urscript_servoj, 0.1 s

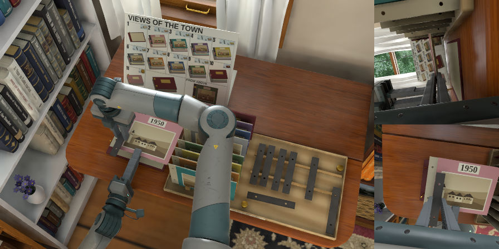R joints 92 31 -88 87 -88 93 95, 675 -151 108, 0 0 -100, -63 -78 0, 23. L joints 20 1 -53 109 -23 -37 -54, 609 -184 64, 80 -60 0, 0 0 -100, 4. Torso joints 572. Base. Camera -27 -204 1305, 48 -12 -87, -32 -94 -4
servoj([1.6107, 0.5365, -1.5306, 1.5220, -1.5380, 1.6206, 1.6652]) # right
rq_move(209) # right
servoj([0.3531, 0.0254, -0.9319, 1.8942, -0.4087, -0.6417, -0.9474]) # left
rq_move(246) # left
set_torso([0.572])
set_base([0.000, 0.000, 0.0000])

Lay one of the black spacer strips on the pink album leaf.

servoj([1.6043, 0.5256, -1.5316, 1.5108, -1.5458, 1.6115, 1.6644]) # right
rq_move(255) # right
servoj([0.3519, 0.0250, -0.9310, 1.8934, -0.4112, -0.6373, -0.9462]) # left
rq_move(255) # left
set_base([0.000, 0.000, 0.0002])
